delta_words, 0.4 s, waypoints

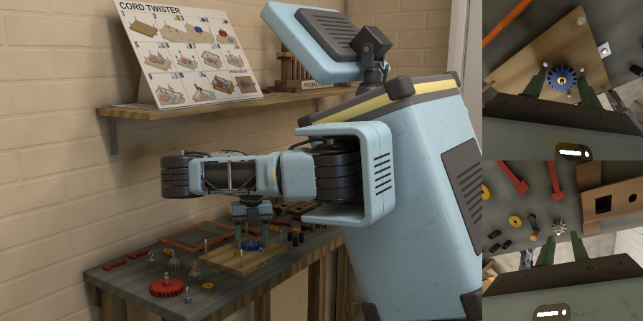R 262 470 1504, 1 100 0, 63 -1 78, 31. L 23 510 1288, 0 100 0, 99 0 12, 61. Base. Camera 540, 0 21 98, 100 1 0

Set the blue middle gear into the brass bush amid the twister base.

R down 1 tipaway 0 L left 5 up 25 tipaway 0 close 1 B500501500
